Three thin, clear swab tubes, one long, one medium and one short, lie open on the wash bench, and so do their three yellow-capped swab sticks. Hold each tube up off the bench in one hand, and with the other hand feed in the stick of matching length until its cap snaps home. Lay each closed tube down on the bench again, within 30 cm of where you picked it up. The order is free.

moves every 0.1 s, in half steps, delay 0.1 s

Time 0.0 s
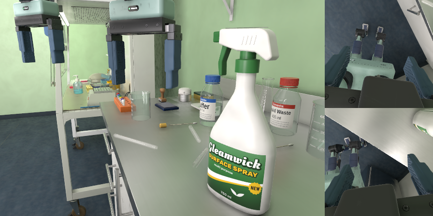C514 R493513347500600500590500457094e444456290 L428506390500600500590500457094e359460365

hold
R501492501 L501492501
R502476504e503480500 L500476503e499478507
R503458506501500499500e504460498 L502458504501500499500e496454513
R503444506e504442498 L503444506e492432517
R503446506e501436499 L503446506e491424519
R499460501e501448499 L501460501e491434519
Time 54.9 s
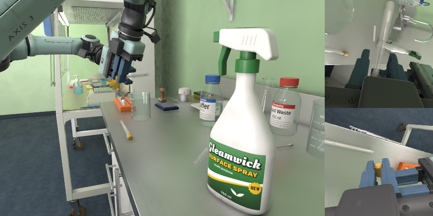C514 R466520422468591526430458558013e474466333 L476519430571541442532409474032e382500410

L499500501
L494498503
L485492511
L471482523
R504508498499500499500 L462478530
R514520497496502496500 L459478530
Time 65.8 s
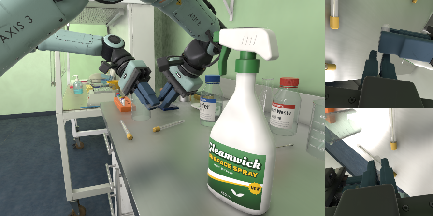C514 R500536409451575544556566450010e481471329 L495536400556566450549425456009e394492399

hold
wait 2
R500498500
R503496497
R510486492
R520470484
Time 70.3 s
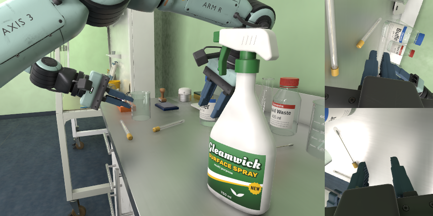C514 R532536392476591534551542425040e476476344 L477536414586541530539409513009e363474404

R525488488497506486500e487496515
R518490492497504489500e489498512
hold
hold
hold
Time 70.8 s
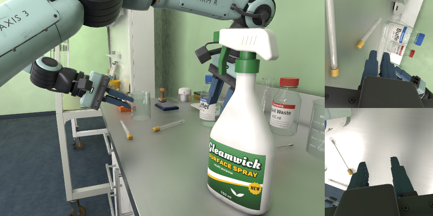C514 R536534391485593532552535422040e474476347 L477536413586541530539409513009e363474404

hold
R500500500
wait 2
R515506492497504497500
R533514482491508495500
R570524461481518485500
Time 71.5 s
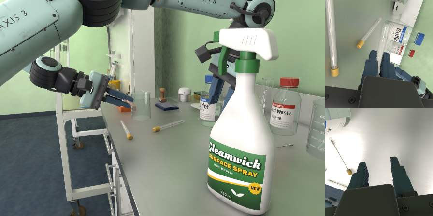C514 R537535390486594532552534422040e475476347 L477536413586541530539409513009e363474404

R602532444471526479503
R619548435463532472500
R616564435461534472500
R586568451466528477500
R552560469475520483500
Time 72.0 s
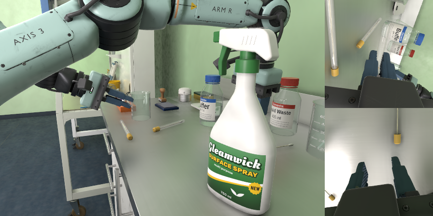C514 R556543379504599512539510409043e483490348 L477536413586541530539409513009e363474404

R523540486
R508520494
hold
hold
hold
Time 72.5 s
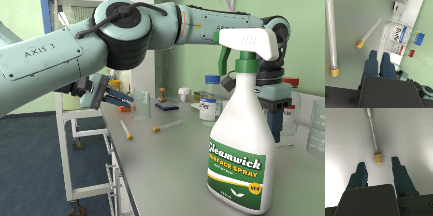C514 R560549376510599504533500406043e484493349 L477536413586541530539409513009e363474404

hold
R500516503500500500490
R503530503500500500487
R502546504
R503548503
R501540501
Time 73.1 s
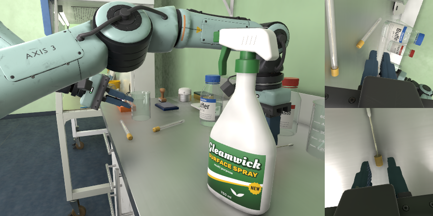C514 R561554377510599504533500406030e484495350 L477536413586541530539409513009e363474404

R500526500
hold
hold
hold
R500502500500498500470
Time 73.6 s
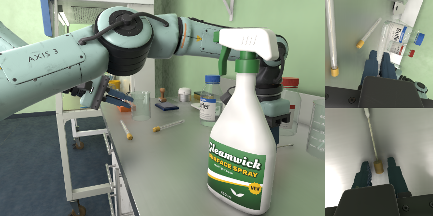C514 R561558377510599504533500406030e484495351 L477536413586541530539409513009e363474404

hold
hold
hold
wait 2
R495492506
R485478511501496501500e485486511
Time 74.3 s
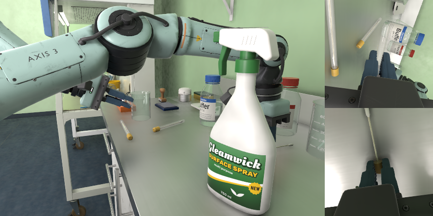C514 R561558377510599504534500406013e484495351 L477536413586541530539409513009e363474404

R466452523506480503500
R445426531509462505500
R422408537513440509500
R403400538516426512500
R386400536516416515500
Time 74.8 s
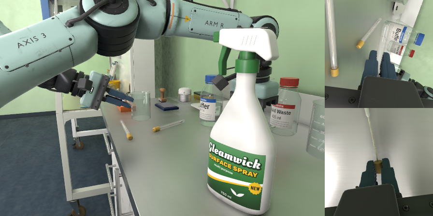C514 R550545383504599512558507419013e477483351 L477536414586541530539409513009e363474404

R373406530516412518500
R361420522514410521500
R353434512512410522500e446426470
R346452503509410522500e446434470
R340468494507410525500e446440470
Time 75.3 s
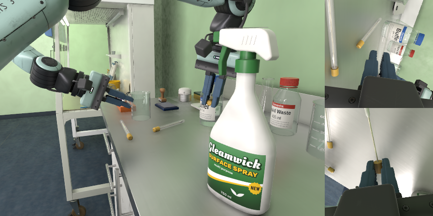C514 R526530387485597518589521461013e468469346 L477536413586541530539409513009e363474404

R338492485504410525500e451448471
R342510477501412525500
R356532474498420523500
R374546474497432519500
R407550480496454513500
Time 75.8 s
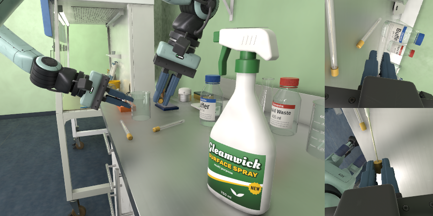C514 R496530384462593505592536516013e458459341 L477536414586541530539409513009e363474404

R439542487496474507500
R467528494
R486516498499496501500
hold
hold
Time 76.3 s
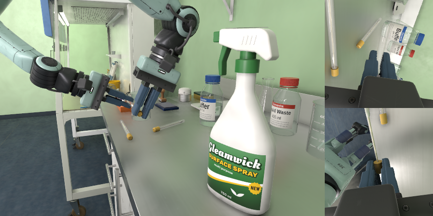C514 R486537382458591497586541530013e455457340 L477536414586541530539409513009e363474404

R500500500
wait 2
R502500504
R502500507
hold
R500500506
R499500504
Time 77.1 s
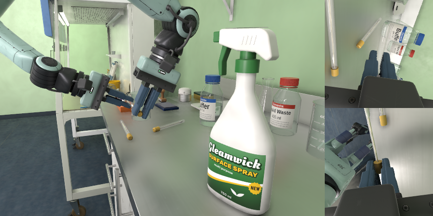C514 R486537383458591497586541530013e456458341 L477536414586541530539409513009e363474404

R498500509
R496500510
R496500510
R498500509
hold
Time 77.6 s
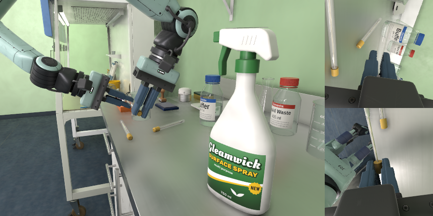C514 R485537385458591497586541530013e455458342 L477536414586541530539409513009e363474404

hold
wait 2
R497500506
R494500516
R486500536
R480500555
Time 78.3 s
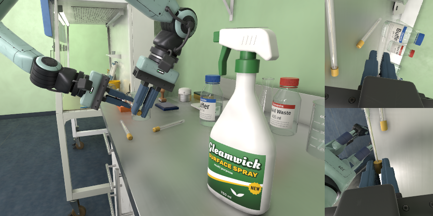C514 R485537386458591497586541530013e455458343 L477536413586541530539409513009e363474404

R475500572
R472500578
R475500569
R480502555
R486502536
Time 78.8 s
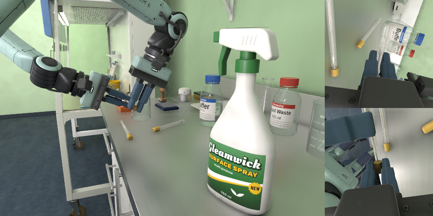C514 R480537399458591496586541530013e454464351 L477536414586541530539409513009e363474404

R493500523
R492500520
R491500522
R492500520e492508515
hold
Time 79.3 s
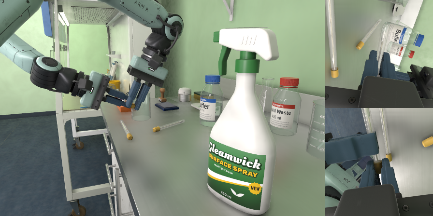C514 R479537404458591496586541530013e453466354 L477536415586541531539409514009e363474404

hold
hold
hold
R499500499
R502500491
R502500491
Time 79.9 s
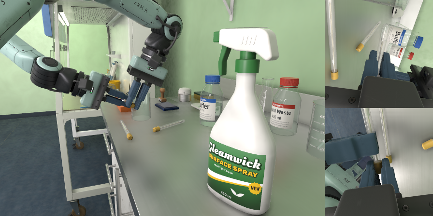C514 R479537404458591496586541530013e453465354 L477537415586541531539409514009e363474404

R503500494503500500511
hold
hold
hold
R500500497
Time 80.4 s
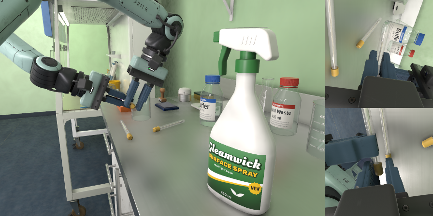C514 R479537403458591497586541530024e453465353 L477536413586541530539409513009e363474404

R501500493497500500500
R504502484494498497500
R506506473490496496500
R508510461486494495500
R508508461487494496500
R507506469490494496500
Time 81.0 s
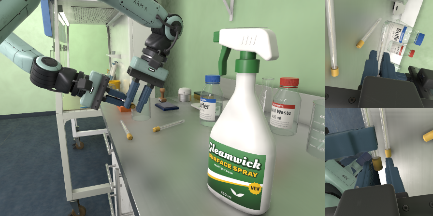C514 R480538399460591491586541530024e453464353 L477536414586541530539409513009e363474404

R503504481494496497500
R501502490
hold
R501500499500500500476
hold
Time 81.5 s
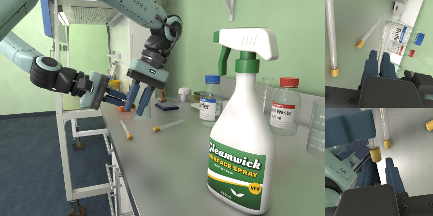C514 R480539396461591487586541530024e452464353 L477536414586541530539409513009e363474404

hold
hold
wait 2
R480498549
R462496592
R459496592
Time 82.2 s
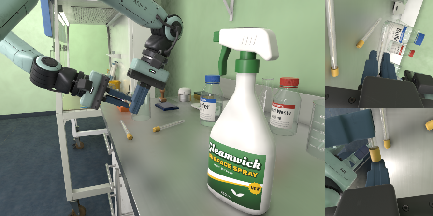C514 R480538397461591487586541530000e452464353 L477536413586541530539409513009e363474404

R465496571
R471496547
R501500496500500500510 L501500496500500500500
R504500493501500501505
R503500494
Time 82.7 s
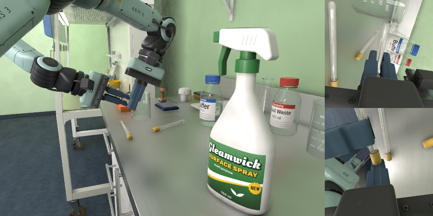C514 R478538405463591484587540528001e452469359 L475536420583541537538409514009e362473404

hold
hold
R496500507503500500500
R491500516504500501500
R487500526
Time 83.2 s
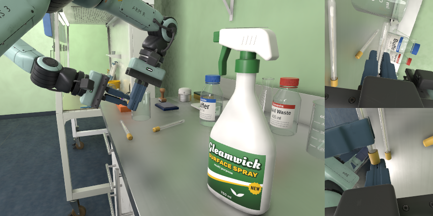C514 R478538404462591485587541529000e452469358 L475536420584541537538409514009e362473404

R484500529506500503532
R486500525
hold
L508500488
R500500503
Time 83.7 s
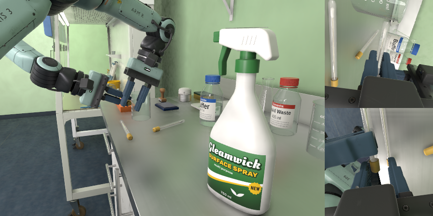C514 R476538408462591487586541530032e452470359 L475536420584541536538409514009e362473404

R500500506
R498498511
R494496522
R493494529
R491494530
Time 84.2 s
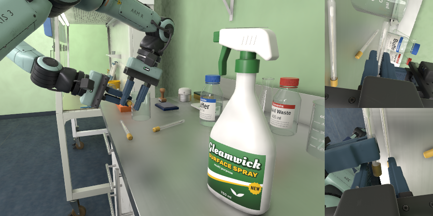C514 R476538410461591487586541530032e452472361 L475536420584541536538409514009e362473404

R494496524
R495496517
hold
hold
R497498506503500500468
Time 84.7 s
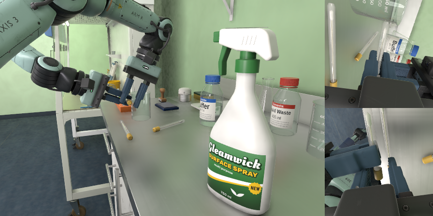C514 R475537413462591486586541530032e452474363 L475536421583541537538409514009e362473404

hold
hold
hold
hold
hold
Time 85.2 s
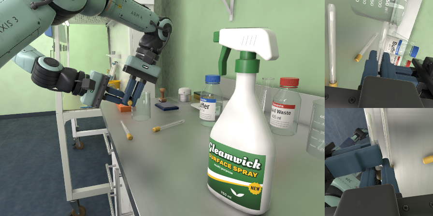C514 R475537413462591486586541530013e452474363 L475536421583541538538409514009e362473404

R500500503
R503500500
R503500500503500500500
hold
R501500501
hold
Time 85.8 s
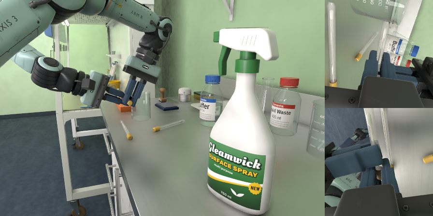C514 R475537413461591487586541530013e452473362 L475536421583541538538409514009e362473404

hold
hold
R504500493
R508500483
R509500481
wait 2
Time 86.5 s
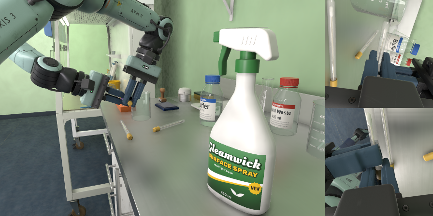C514 R475537411461591487587541529013e452472361 L475536419583541537538409514009e363473404

hold
hold
L496500507499500499523
hold
L497498503
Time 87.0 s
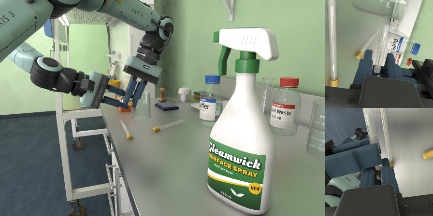C514 R476537410462591487586540530013e452471360 L475536420584541537538409514032e362473404

L500500500500502500500
hold
hold
L500500500
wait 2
L496498499
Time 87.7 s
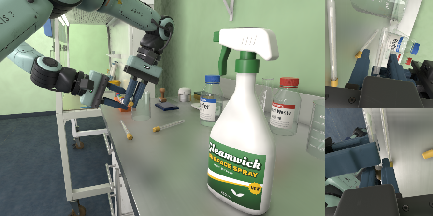C514 R476537410462591487586540530013e452471360 L475536420584541536538409514032e362473404

L491496495
L475488488
R501502499 L460480482
R510506492501506496500 L451476480
R523514481502514491500 L453476484500500500508
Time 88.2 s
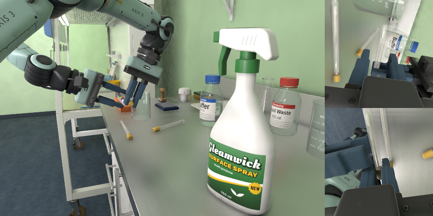C514 R476537410462591487586540530013e452471360 L471534418584540536538409514032e359471403

R551524460503530481500e491464468 L449470499
R578534438506548470500e488450454 L445462515
R602540418505564462500e485444445 L450462528
R615548404504572455500 L463470531
R613560403499574453500 L478482524
